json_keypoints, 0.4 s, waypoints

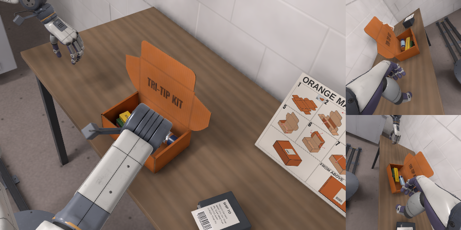R 378 -327 1130, 0 0 -100, 50 87 0, 37, tips 15 20 124, 21 73 125, 4 73 125, -13 74 122, -28 76 109. L 421 248 994, 1 0 -100, -50 86 0, 51, tips 15 -14 124, 21 -80 126, 4 -80 125, -13 -80 122, -27 -82 109. Base. Camera 122 -769 1798, 42 54 -73, 82 -56 7
{"right": {"points": [377.7, -327.6, 1249.9, 364.1, -352.3, 1129.8, 392.5, -302.5, 1130.0], "thumb": [15.2, 20.5, 124.1], "index": [21.3, 72.8, 125.0], "middle": [4.1, 72.9, 125.1], "ring": [-13.0, 73.8, 121.7], "little": [-27.8, 75.7, 109.0]}, "left": {"points": [420.5, 247.7, 1113.7, 403.6, 278.2, 993.6, 439.1, 217.3, 993.8], "thumb": [15.0, -14.1, 124.3], "index": [21.1, -79.7, 125.8], "middle": [3.6, -79.6, 125.5], "ring": [-12.6, -79.7, 121.9], "little": [-27.3, -81.9, 109.4]}, "base": [0.0, 0.0, 0.000]}

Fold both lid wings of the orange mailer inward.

{"right": {"points": [377.9, -327.6, 1249.9, 364.2, -352.4, 1129.8, 392.7, -302.5, 1130.0], "thumb": [15.3, 20.3, 124.2], "index": [21.2, 72.8, 125.0], "middle": [4.2, 72.9, 125.1], "ring": [-13.0, 73.9, 121.6], "little": [-27.7, 75.9, 108.9]}, "left": {"points": [420.6, 247.7, 1113.7, 403.5, 278.6, 993.6, 439.4, 216.9, 993.8], "thumb": [15.1, -14.2, 124.3], "index": [21.1, -80.1, 125.8], "middle": [3.6, -80.0, 125.4], "ring": [-12.6, -80.4, 121.8], "little": [-27.3, -81.6, 109.4]}, "base": [1.3, -19.3, 0.134]}
